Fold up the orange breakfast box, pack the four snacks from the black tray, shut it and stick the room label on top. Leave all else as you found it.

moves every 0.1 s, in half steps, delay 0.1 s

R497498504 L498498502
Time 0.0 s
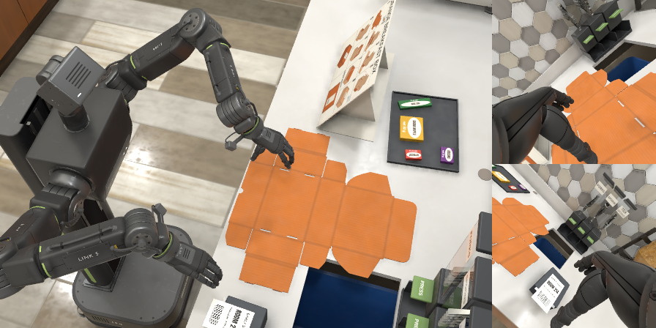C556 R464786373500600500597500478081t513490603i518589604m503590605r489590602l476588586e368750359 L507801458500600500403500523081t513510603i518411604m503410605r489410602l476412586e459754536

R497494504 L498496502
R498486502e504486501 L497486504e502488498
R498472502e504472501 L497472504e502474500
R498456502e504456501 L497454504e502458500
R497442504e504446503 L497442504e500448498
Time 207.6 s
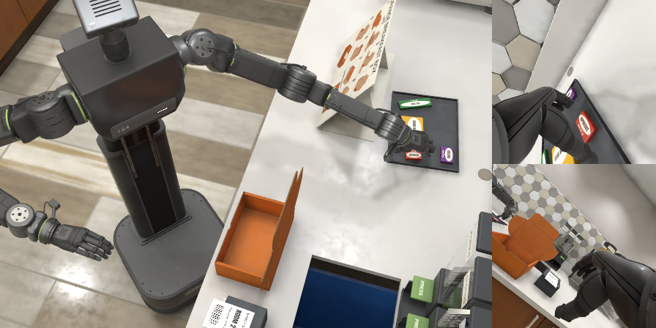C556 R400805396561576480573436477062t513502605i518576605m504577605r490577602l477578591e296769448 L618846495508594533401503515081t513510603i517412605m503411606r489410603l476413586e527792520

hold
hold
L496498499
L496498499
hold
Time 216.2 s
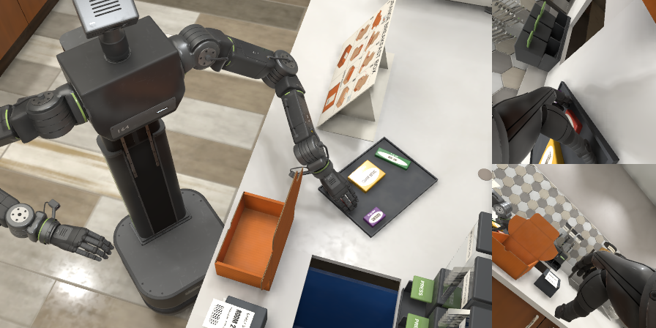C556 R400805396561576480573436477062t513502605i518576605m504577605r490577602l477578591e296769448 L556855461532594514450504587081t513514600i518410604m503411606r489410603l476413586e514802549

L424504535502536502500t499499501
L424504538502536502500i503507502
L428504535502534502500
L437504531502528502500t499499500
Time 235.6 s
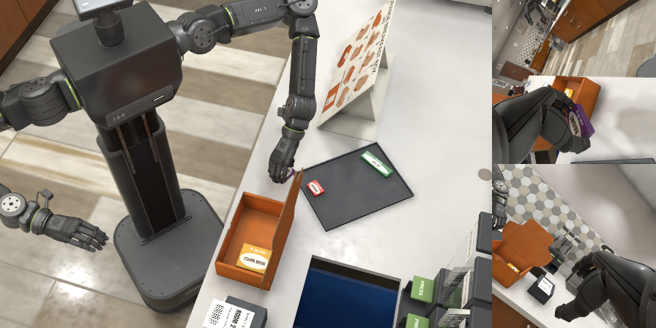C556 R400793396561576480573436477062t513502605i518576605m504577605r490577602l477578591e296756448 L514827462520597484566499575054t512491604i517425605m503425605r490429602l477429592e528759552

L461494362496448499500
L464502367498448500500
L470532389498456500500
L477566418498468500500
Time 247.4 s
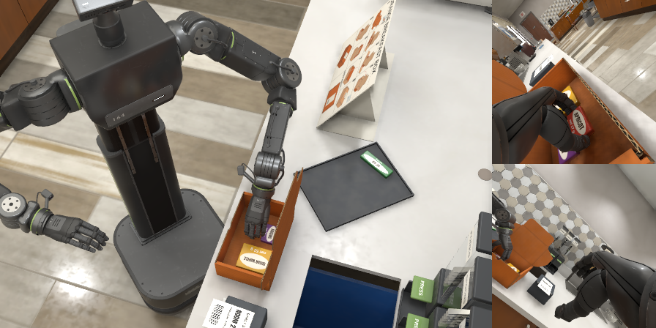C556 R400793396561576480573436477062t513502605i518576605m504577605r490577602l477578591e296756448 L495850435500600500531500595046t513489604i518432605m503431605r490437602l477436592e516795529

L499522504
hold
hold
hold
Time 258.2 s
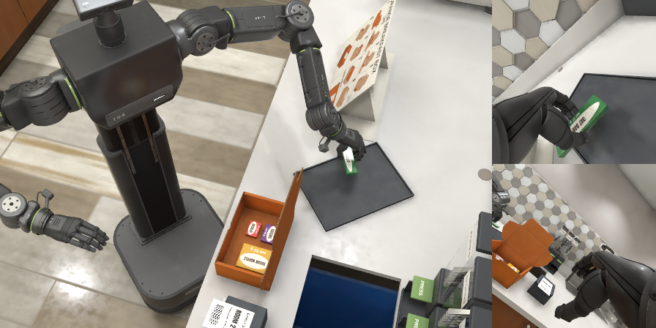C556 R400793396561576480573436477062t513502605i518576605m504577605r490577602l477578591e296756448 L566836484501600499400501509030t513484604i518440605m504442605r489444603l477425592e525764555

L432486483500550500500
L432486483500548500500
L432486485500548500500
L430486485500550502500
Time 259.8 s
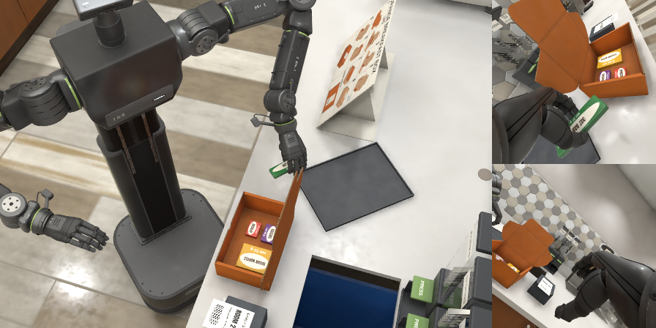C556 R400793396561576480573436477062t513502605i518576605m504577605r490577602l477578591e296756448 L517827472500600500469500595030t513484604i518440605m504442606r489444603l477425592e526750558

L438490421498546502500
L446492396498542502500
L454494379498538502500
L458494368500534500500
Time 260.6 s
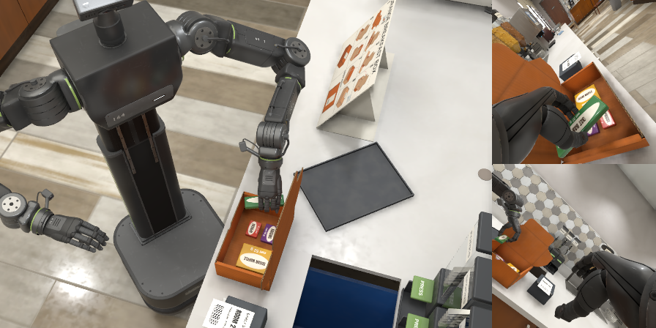C556 R400793396561577480573436477062t513502605i518576605m504577605r490577602l477578591e296756448 L501826436499600500512500599030t513484605i518440605m504442606r489444603l477425592e521788528

L465504373498530498500
L471536395498524498500
L480570425498518500500
L489594459
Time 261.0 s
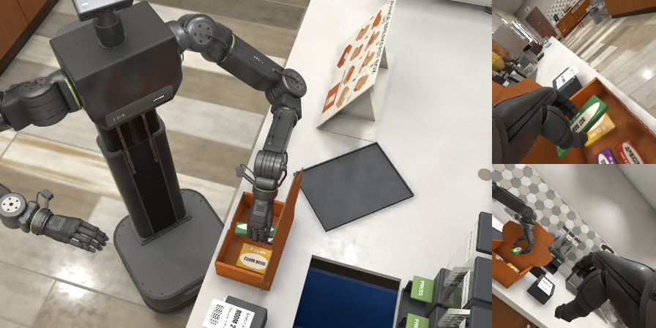C556 R400793395561577480573436477062t513502605i518576605m504577605r490577602l477578591e296756448 L495829416500600501529499596030t513484605i518440605m504442606r489444603l477425592e516793509

L497598485
L502580500
L503560505
L503544505498498498500
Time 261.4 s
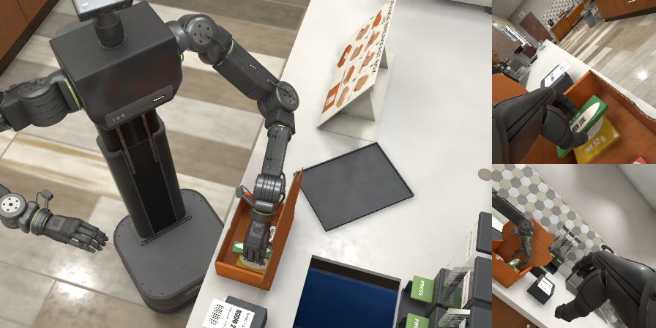C556 R400793396561576480573436477062t513502605i518576605m504577605r490577602l477578591e296756448 L494842412499600500532500595030t512484605i518440605m504442606r489444603l477425592e513796507

L501534504
L502522502
L501512504
hold
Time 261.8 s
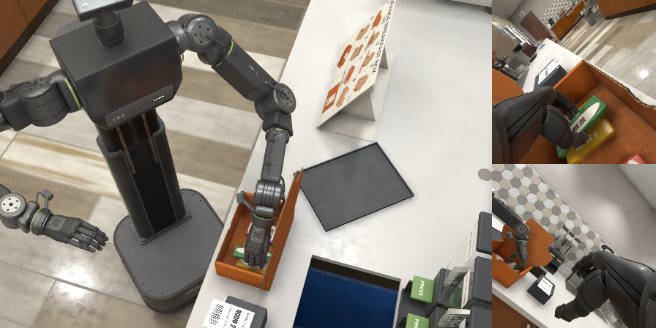C556 R400793396561576480573436477062t513502605i518576605m504577605r490577602l477578591e296756448 L494848412500600500531500595030t512484605i518440605m504442606r489444603l477425592e511798507

Li499507498r501504499
hold
hold
hold
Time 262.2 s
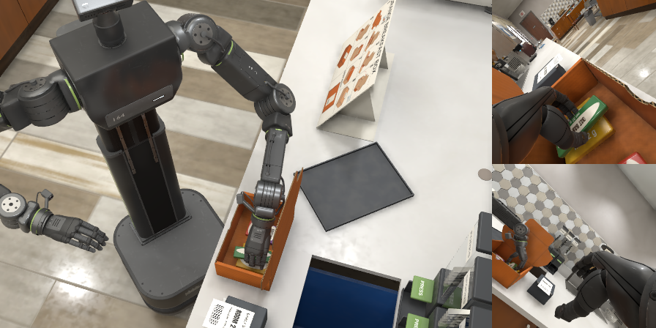C556 R400793396561576480573436477062t513502605i518576605m504577605r490577602l477578591e296756448 L494849412500600500531500595030t512484605i517441605m504442606r490444603l477425592e511798507

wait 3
Lt500493499i500503500m500501500r500502499
Lt500499500i500501500m500501500r500501500
Lt500501500i500499500m500499500r500499500l500499500
Lt500502500i500499500m500498500r500498500l500498499
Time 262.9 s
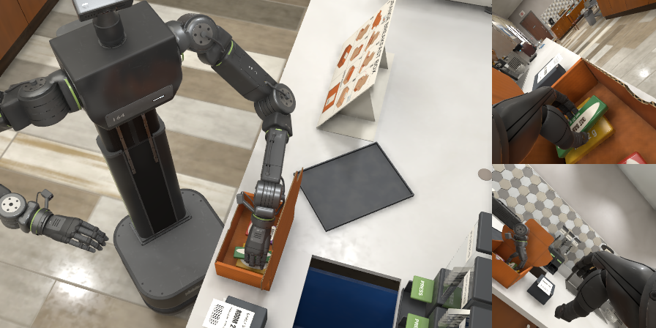C556 R400793396561576480573436477062t513502605i518576605m504577605r490577602l477578591e296756448 L494849412500600500531500595031t513484605i517440605m504442606r490444602l477425592e511798507

Lt500502500i500498500m500497500r500497500l500497499
Lt500502500i500497500m500497500r500497500l500497499
Lt500506500i500492500m500490500r500489500l500494497
Lt500504500r500489500l500496498
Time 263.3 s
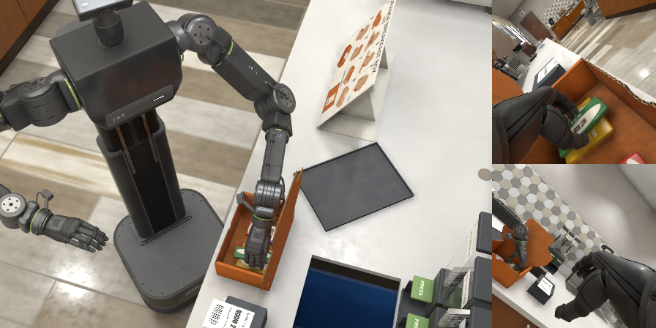C556 R400793396561576480573436477062t513502605i518576605m504577605r490577602l477578591e296756448 L494849412500600500531500595036t513487605i517438605m504439606r490441603l477422591e511798507

Lm500494499l500498499
Ll500499500
Ll499500500
Ll500501501
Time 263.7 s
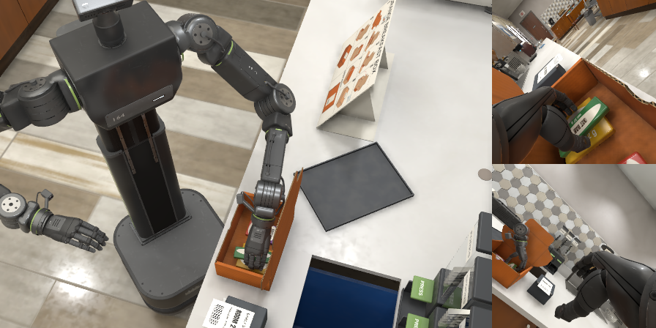C556 R400793396561576480573436477062t513502605i518576605m504577605r490577602l477578591e296756448 L494849412500600500531500595048t513491605i517431605m504430605r490430603l477421590e511798507

Ll500503501
Ll500504501
Ll499501500
Ll499500500
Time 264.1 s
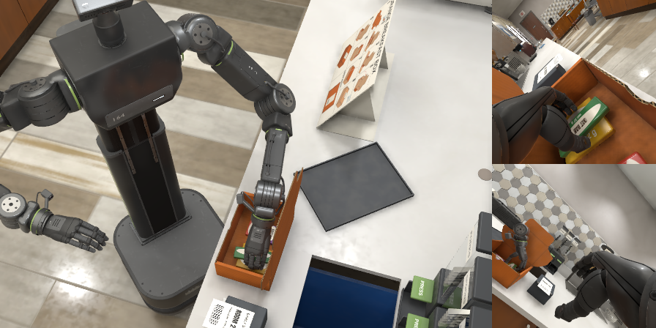C556 R400793396561576480573436477062t513502605i518576605m504577605r490577602l477578591e296756448 L494849412500600500531500595048t513491605i517431605m504430605r490430603l477425592e511798507

L502494502l500504500
L502468502l500503500
L501436504l500503500
L501404506l499496498
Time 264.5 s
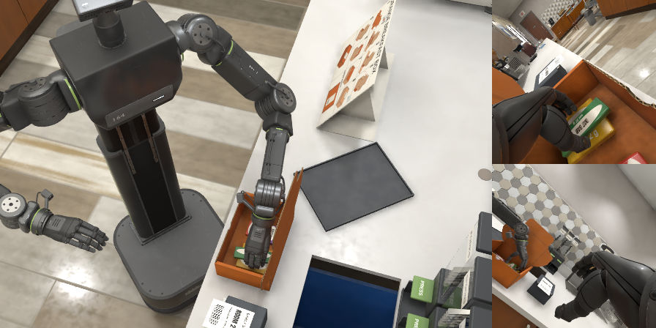C556 R400793396561576480573436477062t513502605i518576605m504577605r490577602l477578591e296756448 L494846412500600500531500595048t513491605i517431605m504430605r490430603l478432594e511798507

L504388513l499495498
L511400547500496502500l499495498
L518426577499494504500l499496498
L517458572
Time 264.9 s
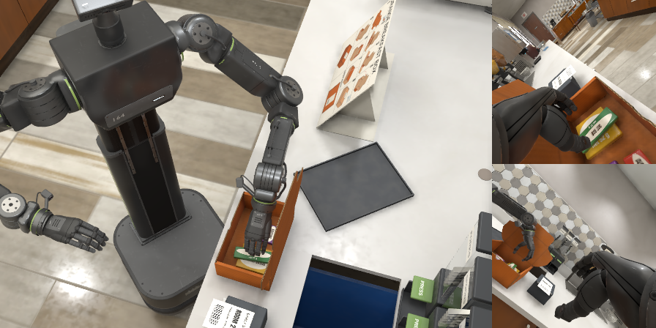C556 R400793395561576480573436477062t513502605i518576605m504577605r490577602l477578591e296756448 L496829417500600499529501596048t513491605i517431605m504430605r490430603l478431593e518792513

L510480547
hold
hold
hold
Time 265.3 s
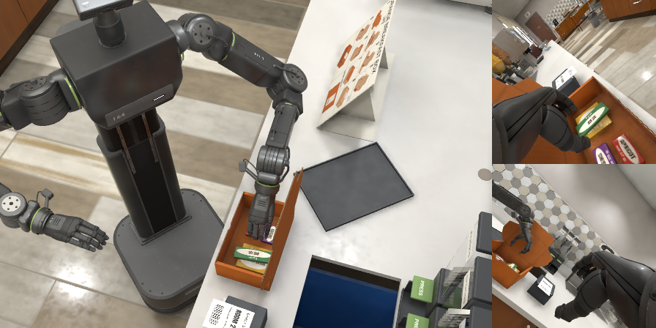C556 R400793396561576480573436477062t513502605i518576605m504577605r490577602l477578591e296756448 L497826423499600499528501596048t513491605i517431605m504430605r490430603l478431593e520791518

hold
L511498547500494502500t500506500i501494500m500494500r500494500l499492498
L523498592499490504500t500511500i501488500m500489500r500488500l499487496
L531498628499488506500t500516499i500487500m500484500r500484499l499485494
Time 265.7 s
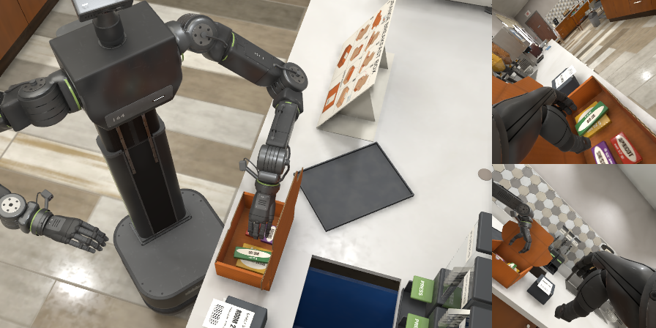C556 R400793395561576480573436477062t513502605i518576605m504577605r490577602l477578591e296756448 L499826428498600499526502597059t513496605i518425606m503425605r490424603l477424591e521789524

L533500639501488506500t500514498i500487499m500486500r500486499l500490496
L533500640501488506500i500491499m500491500l500493497
L533500639501488506500r500496500l500495497
L535500639501488506500t500502500
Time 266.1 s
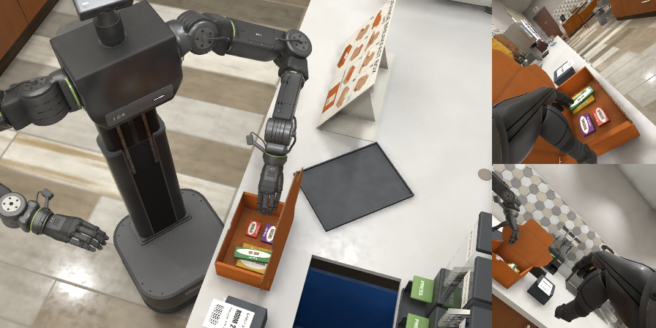C556 R400793396561576480573436477062t513502605i518576605m504577605r490577602l477578591e296756448 L504826451495600498519503598081t512510603i518411604m503411605r490410602l477414587e524775547

L540500636501486506500
L556502626500482508500
L575502610500478510500
L602504584500474512500e499378506
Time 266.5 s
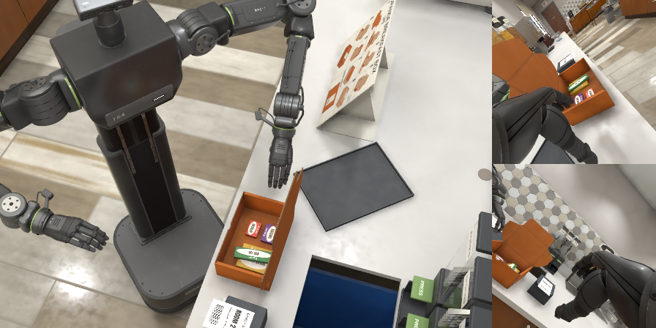C556 R400793396561576480573435477062t513502605i518576605m504577605r490577602l477578591e296756448 L513827472491600497509504599081t512511603i518411604m503411605r490410602l477414586e526745558

L620506555500468512500
L616512501500466512500
L594520453500468512500
L562526410500472512500
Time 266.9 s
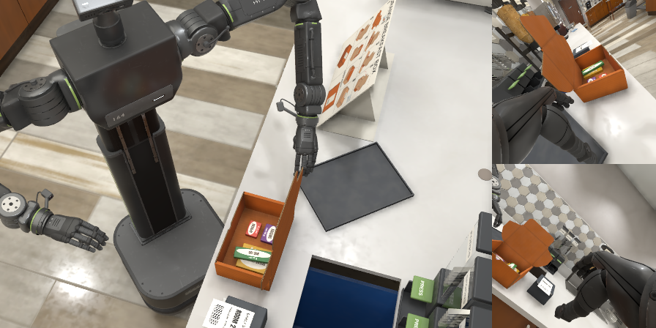C556 R400793396561576480573436477062t513502605i518576605m504577605r490577602l477578591e296756448 L529828476485599495494504600081t512511603i518411604m503411605r490410602l477414586e526739559

L535526391500476508500
L516518414499484504500
L506508448
hold
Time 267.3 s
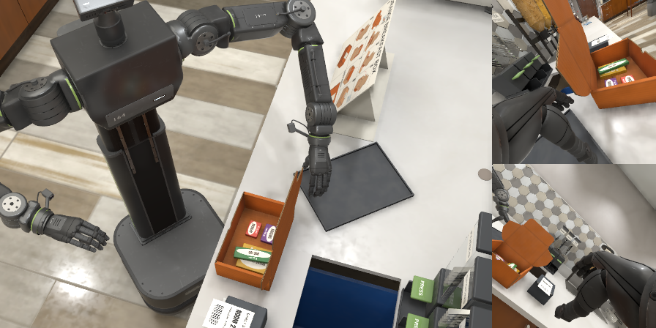C556 R400793396561577480573436477062t513502605i518576605m504577605r490577602l477578591e296756448 L535832460480598493482503598081t512511603i518411604m503411605r490410602l477414586e526763554

hold
hold
hold
hold
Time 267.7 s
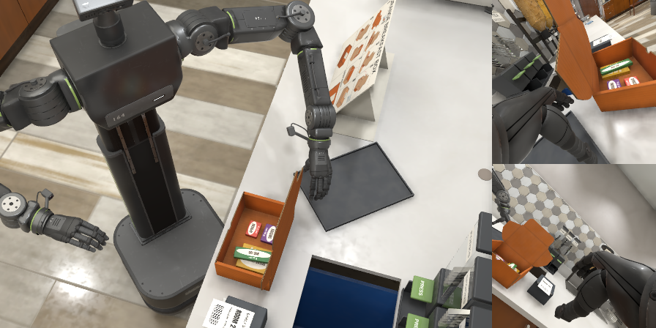C556 R400793396561576480573436477062t513502605i518576605m504577605r490577602l477578591e296756448 L535832460481598492481504598081t512511603i518411604m503411605r490410602l477414586e526764554

hold
hold
L498500502
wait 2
R500504502 L498504502
R500516502e500518500 L498516502e502514498
R498536502e500536500 L498534502e502532498
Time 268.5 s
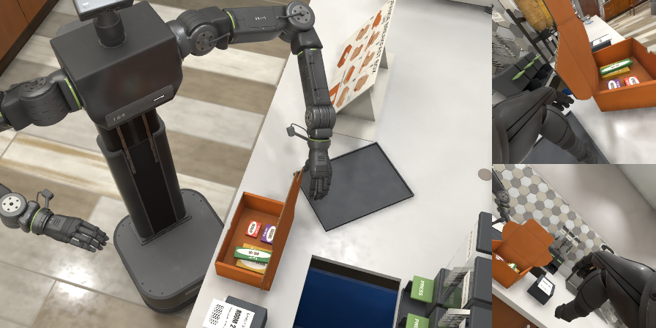C556 R400793396561577480573436477062t513502605i518576605m504577605r490577602l477578591e296757448 L535833459481598492481504598081t512511603i518411604m503411605r490410602l477414586e526765554

R498552502e500554500 L500552502e500550498
R498562502e500560500 L500560500e498560498
R500562502e502562500 L500562500e498562498
R500554502e500554500 L498554502e500554500
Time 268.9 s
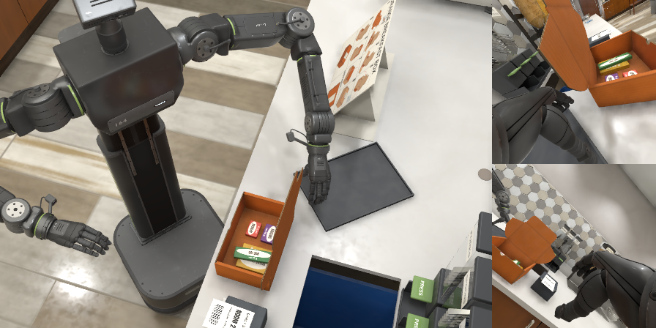C556 R400801396561576480573436477062t513502605i518576605m504577605r490577602l477578591e296764448 L535840459481598492481504598081t512511603i518411604m503411605r490410602l477414586e526771553

R500536502e498540500 L498536502e502540502
hold
hold
hold
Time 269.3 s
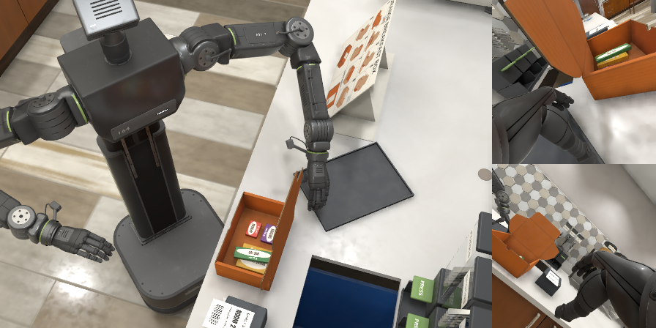C556 R400808396561576480573436477062t513502605i518576605m504577605r490577602l477578591e296771448 L535847459481598492481504598081t512511603i518411604m503411605r490410602l477414586e526779554

hold
R498500502 L483516495
L470530488
L468542488502500500500
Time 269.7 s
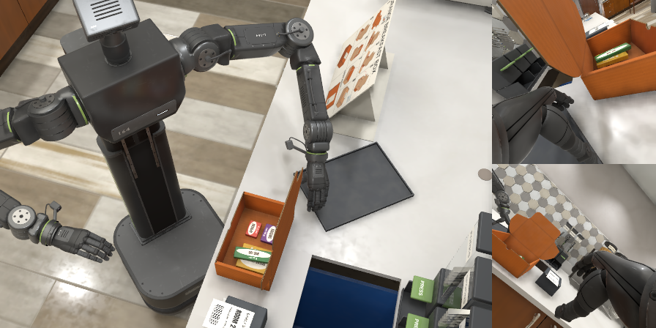C556 R400808396561576480573436477062t513502605i518576605m504577605r490577602l477578591e296771448 L533849459481598492481504598081t512511603i518411604m503411605r490410602l477414586e525781553

L477542492
L488530498
hold
hold
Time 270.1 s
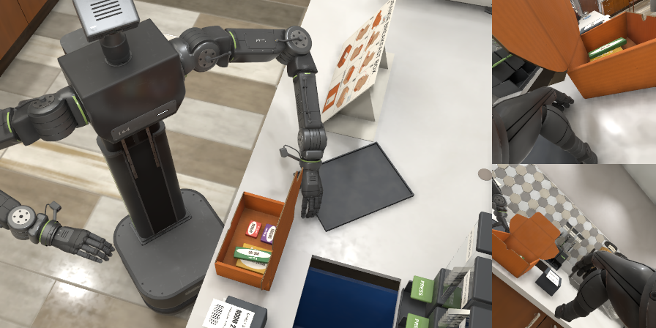C556 R400808396561577480573436477062t513502605i518576605m504577605r490577602l477578591e296771448 L530855457481598493481503598081t512511603i518411604m503411605r490410602l477414586e524786552

hold
hold
L507498503
L517498507
L534498504500496498500
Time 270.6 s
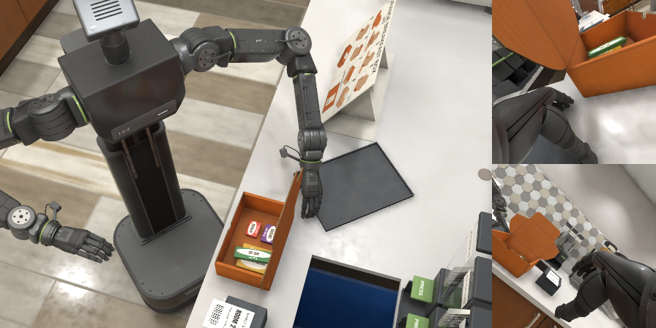C556 R400808396561576480573436477062t513502605i518576605m504577605r490577602l477578591e296771448 L531855458481598493481503598081t512511603i518411604m503411605r490410602l477414586e524785552

L545498498501492496500
L554500492501490494500
L559500491503488493500r499500500
L559500491503488493500
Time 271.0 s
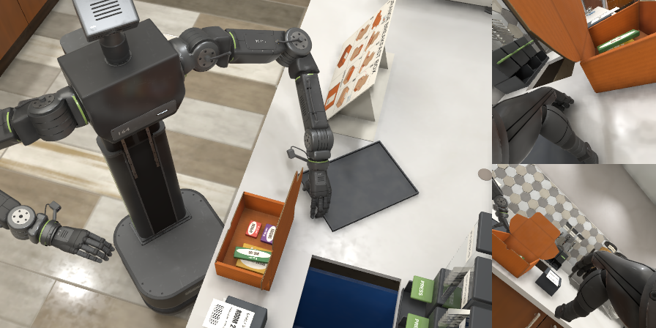C556 R400808396561576480573436477062t513502605i518576605m504577605r490577602l477578591e296771448 L539855457483598493477503597081t514511603i518411604m503411605r491410602l477414586e525787550

L561498491503488493500
L561498491503488494500t498500500r498500500
L563498491503486494500
L563498491503484494500r498499500
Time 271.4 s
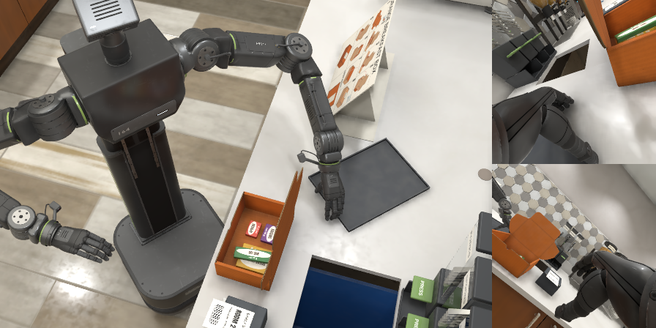C556 R400808396561576480573436477062t513502605i518576605m504577605r490577602l477578591e296771448 L549855455487599494470501595081t514511603i518411604m504411605r490410602l477413586e525789546

L562498493503484493500t498500500
L564498494503484493500t498500500
L564500496503482493500
L566500496503480493500t498500500
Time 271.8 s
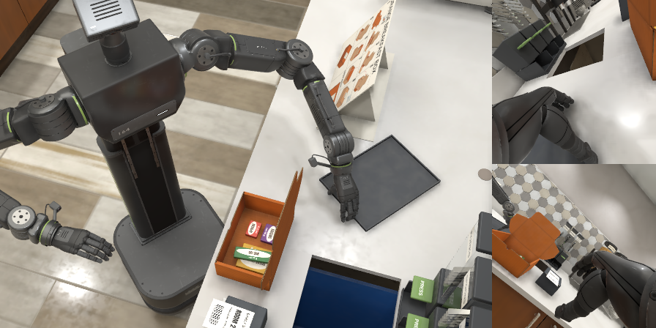C556 R400808396561576480573436477062t513502605i518576605m504577605r490577602l477578591e296771448 L560855454491599495461501592081t513510603i518411604m504411605r489410602l477413586e525791542

L563498500503480493500
L545498500r500500499
hold
hold
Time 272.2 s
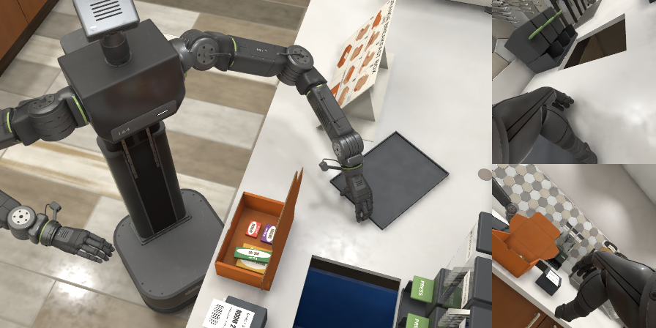C556 R400808396561577480573436477062t513502605i518576605m504577605r490577602l477578591e296771448 L568855453494600496454500589081t512510603i518411604m504411605r489410602l477413586e526793538

hold
Lt500501500
Lr499499501
L514500503500496500500
L538500503500488500500
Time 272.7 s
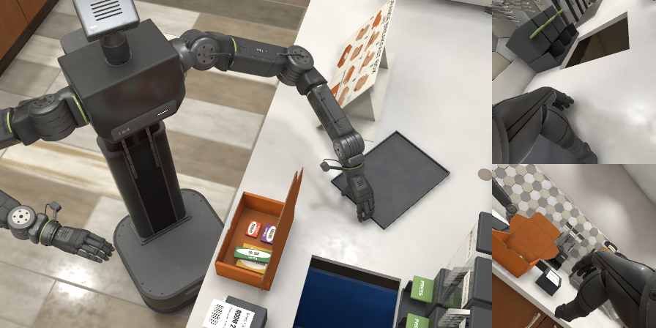C556 R400808396561576480573436477062t513502605i518576605m504577605r490577602l477578591e296771448 L569855453494600496453500588081t513511603i518411604m504411605r489409602l477413586e526793538

L560500505502482498500
L570500507503478496500r500501500
L572498507505476495500
L571498509505476495500
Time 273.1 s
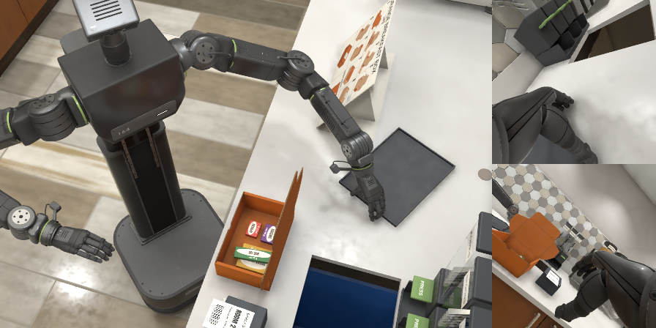C556 R400808396561577480573436477062t513502605i518576605m504577605r490577602l477578591e296771448 L580855454495600497444500583081t512511603i518411604m504411605r490410602l477413586e526794533

L569498513505476495500
L568500517505476493500t501500500r499500500
L565500522503476493500r498500500
L562500526503478494500
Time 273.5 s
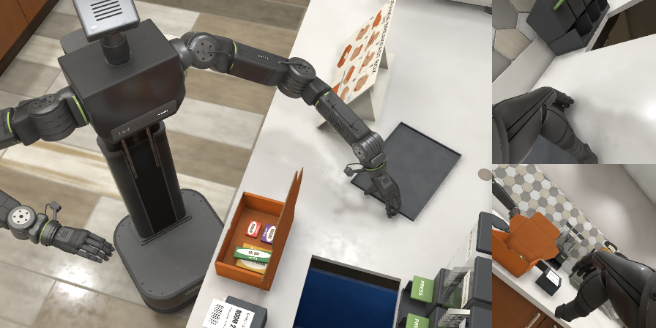C556 R400808396561576480573436477062t513502605i518576605m504577605r490577602l477578591e296771448 L591855456498600499433499574081t513511603i518411604m504411605r490410602l477413586e527794527

L560498530501478496500
L559498533500478498500r499500499
L558498535500478498500
L558498537500478498500
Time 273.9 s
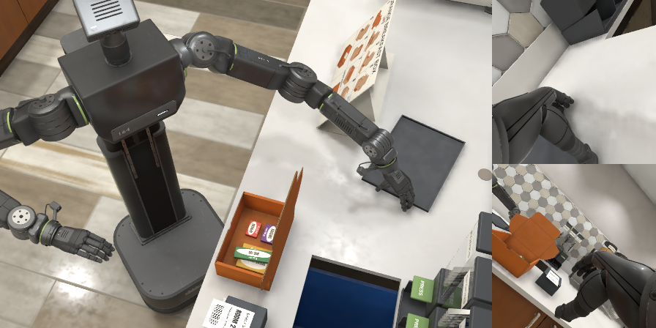C556 R400808396561576480573436477062t513502605i518576605m504577605r490577602l477578591e296771448 L600855460499600500425500567081t513511603i518411604m504410605r489410602l477413586e527794523

L547498531500482498500r499499500
L528498522
hold
hold
